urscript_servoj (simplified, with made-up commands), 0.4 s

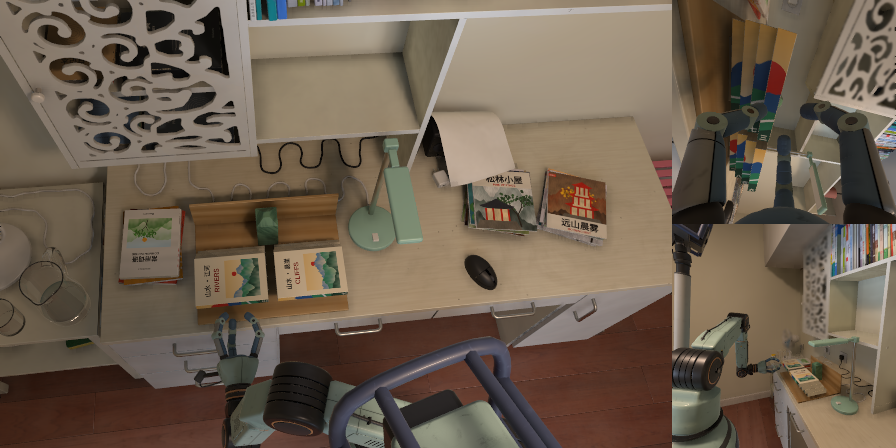R joints -57 64 100 71 -93 2, 442 345 120, 97 -26 0, -7 -26 96, 44, tips 0 -30 147, 26 15 146, -26 15 146. Torso joints 254. Base. Camera 33 375 1457, 38 -23 -90, -37 -92 8
servoj([-1.0010, 1.1121, 1.7410, 1.2373, -1.6300, 0.0326])
rq_move(177)
set_thumb([0.000, -0.030, 0.147])
set_index([0.026, 0.015, 0.146])
set_middle([-0.026, 0.015, 0.146])
set_torso([0.254])
set_base([0.000, 0.000, 0.0000])

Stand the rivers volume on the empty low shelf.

servoj([-0.9702, 1.1377, 1.6985, 1.2048, -1.6134, -0.2231])
rq_move(174)
set_thumb([0.000, -0.031, 0.147])
set_index([0.027, 0.016, 0.147])
set_middle([-0.027, 0.016, 0.147])
set_base([0.000, 0.000, -0.0001])
